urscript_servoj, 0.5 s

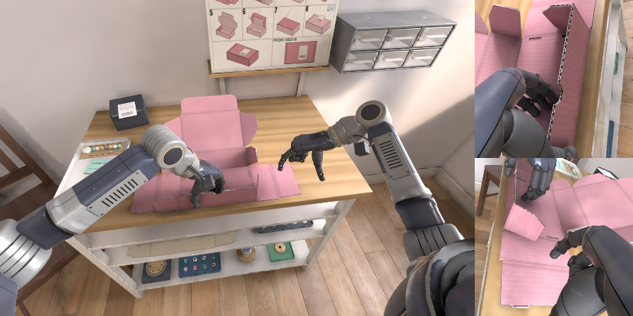R joints 60 54 -53 73 90 -93 -56, 493 -288 831, -8 26 -96, 49 85 19, 81, tips 18 -31 114, 21 88 126, 5 40 64, -10 38 58, -22 37 54. L joints 17 65 -75 84 61 -77 5, 483 -26 805, -12 18 -98, -54 82 21, 59, tips 17 -10 124, 21 -85 125, 4 -82 125, -12 -78 122, -27 -80 109. Torso joints 473. Base. Head -14 46. Camera 110 -21 1335, 67 -17 -72, -24 -97 0
servoj([1.0459, 0.9370, -0.9224, 1.2714, 1.5731, -1.6295, -0.9725]) # right
rq_move(41) # right
set_thumb([0.018, -0.031, 0.114]) # right
set_index([0.021, 0.088, 0.126]) # right
set_middle([0.005, 0.040, 0.064]) # right
set_ring([-0.010, 0.038, 0.058]) # right
set_little([-0.022, 0.037, 0.054]) # right
servoj([0.2891, 1.1408, -1.3019, 1.4693, 1.0707, -1.3363, 0.0863]) # left
rq_move(99) # left
set_thumb([0.017, -0.010, 0.124]) # left
set_index([0.021, -0.085, 0.125]) # left
set_middle([0.004, -0.082, 0.125]) # left
set_ring([-0.012, -0.078, 0.122]) # left
set_little([-0.027, -0.080, 0.109]) # left
set_torso([0.473])
set_base([0.000, 0.000, 0.0000])
set_head([-0.2439, 0.8025])

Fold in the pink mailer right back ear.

servoj([1.0155, 0.9305, -0.8949, 1.1741, 1.6332, -1.5711, -0.6971]) # right
rq_move(42) # right
set_middle([0.005, 0.040, 0.063]) # right
servoj([0.2859, 1.1386, -1.3100, 1.4406, 1.0938, -1.3468, 0.0307]) # left
rq_move(103) # left
set_thumb([0.015, -0.011, 0.124]) # left
set_index([0.021, -0.083, 0.126]) # left
set_middle([0.004, -0.081, 0.125]) # left
set_torso([0.472])
set_base([0.000, 0.000, 0.0002])
